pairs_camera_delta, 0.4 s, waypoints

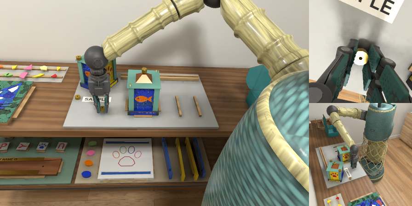R -225 13 929, -7 76 64, 99 -5 16, 20. Camera 1512, 7 -77 -64

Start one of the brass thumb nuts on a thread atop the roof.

position x=+22 y=-62 z=-52 rotation rx=+1.6 ry=-21.0 rz=-17.5 grip=-20
